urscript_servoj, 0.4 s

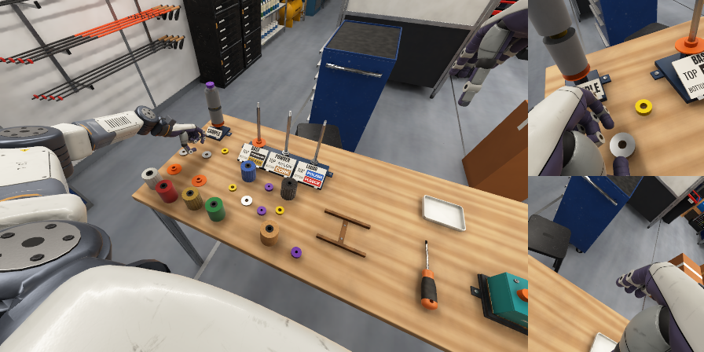R joints 99 32 -66 91 -113 98 -127, 610 -134 455, 0 0 -100, 100 0 0, 96, tips 15 -12 123, 21 106 124, 4 106 125, -13 107 122, -28 104 102. L joints 56 69 -80 57 139 -40 -35, 569 529 63, 0 -42 -91, -100 -1 0, 21, tips 17 -22 106, 17 -72 108, 6 -44 74, -10 -40 66, -21 -39 60. Torso joints 820. Base. Head 25 51. Camera 119 33 646, 57 27 -78, 43 -90 0
servoj([1.7336, 0.5634, -1.1575, 1.5955, -1.9749, 1.7092, -2.2222]) # right
rq_move(0) # right
set_thumb([0.015, -0.012, 0.123]) # right
set_index([0.021, 0.106, 0.124]) # right
set_middle([0.004, 0.106, 0.125]) # right
set_ring([-0.013, 0.107, 0.122]) # right
set_little([-0.028, 0.104, 0.102]) # right
servoj([0.9812, 1.2124, -1.4020, 0.9987, 2.4274, -0.7033, -0.6092]) # left
rq_move(199) # left
set_thumb([0.017, -0.022, 0.106]) # left
set_index([0.017, -0.072, 0.108]) # left
set_middle([0.006, -0.044, 0.074]) # left
set_ring([-0.010, -0.040, 0.066]) # left
set_little([-0.021, -0.039, 0.060]) # left
set_torso([0.820])
set_base([0.000, 0.000, 0.0000])
set_head([0.4410, 0.8882])

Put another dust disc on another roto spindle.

servoj([1.7333, 0.5628, -1.1582, 1.5939, -1.9755, 1.7087, -2.2233]) # right
servoj([0.8501, 1.1547, -1.1883, 0.5892, 2.4929, -1.1100, -1.0027]) # left
rq_move(198) # left
set_thumb([0.017, -0.021, 0.106]) # left
set_little([-0.021, -0.039, 0.059]) # left
